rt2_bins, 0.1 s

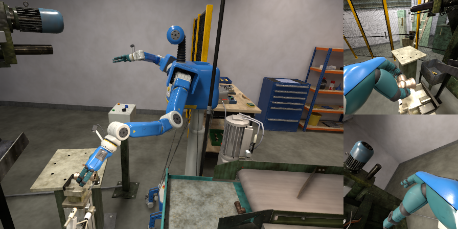R 554 -327 520, 94 29 -15, 25 -93 -28, 96, tips 15 -12 123, 21 106 124, 4 106 125. L 549 785 212, 57 -6 -82, -10 -100 1, 32, tips 15 -23 124, 21 -67 125, 4 -72 125. Base. Camera 313 1461 745, -14 -92 -37, -99 13 5

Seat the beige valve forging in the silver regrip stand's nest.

0 128 128 128 128 128 128 0 128 128 128 128 128 128 128 128 128 128 128 128 128 128 128 209 128 128 128 128 128 128 128 128 128 128 128 128
